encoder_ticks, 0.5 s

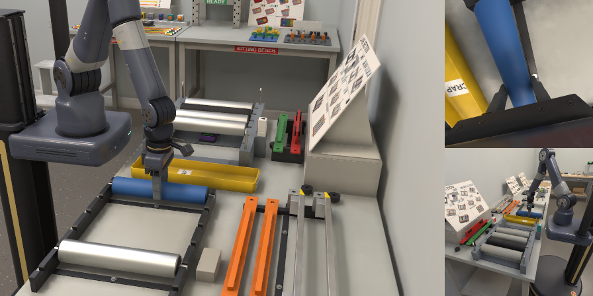R joints 33 43 108 0 30 -33, 366 -196 33, 0 0 -100, 0 -100 0, 50. Torso joints 570. Base. Camera 704 -1260 666, -15 90 -42, 98 17 3
2420,2533,3275,2049,2387,1675,50,570,0,0,2048

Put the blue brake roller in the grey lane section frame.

2381,2383,3285,2046,2525,1716,40,570,0,0,2048
